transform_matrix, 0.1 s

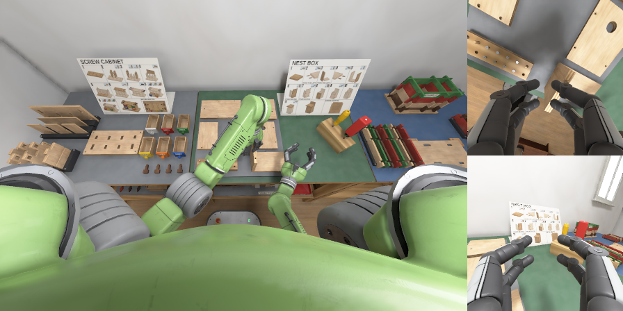R 390 -293 199, 87 -50 0, -49 -85 17, 40, tips 18 -28 146, 18 28 146, -18 28 147, -18 -28 147. L 411 -66 175, 2 -1 -100, 45 -89 1, 18, tips 18 17 146, 18 -17 146, -18 -17 147, -18 17 147. Base. Head 0 65. Camera 92 -2 788, 42 0 -91, 0 -100 0
right matrix: 0.084 -0.492 0.866 0.390 0.144 -0.854 -0.499 -0.293 0.986 0.167 -0.001 0.199; gripper: 0.040; thumb: 0.018 -0.028 0.146; index: 0.018 0.028 0.146; middle: -0.018 0.028 0.147; ring: -0.018 -0.028 0.147
left matrix: 0.894 0.448 0.016 0.411 0.448 -0.894 -0.005 -0.066 0.012 0.012 -1.000 0.175; gripper: 0.018; thumb: 0.018 0.017 0.146; index: 0.018 -0.017 0.146; middle: -0.018 -0.017 0.147; ring: -0.018 0.017 0.147
base: 0.000 0.000 0.000
head: -0.001 1.135

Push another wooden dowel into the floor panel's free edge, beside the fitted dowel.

right matrix: 0.084 -0.492 0.866 0.389 0.144 -0.854 -0.500 -0.293 0.986 0.167 -0.001 0.198; middle: -0.018 0.028 0.146; ring: -0.018 -0.028 0.146
left matrix: 0.816 0.579 0.013 0.407 0.579 -0.816 -0.002 -0.054 0.009 0.010 -1.000 0.170
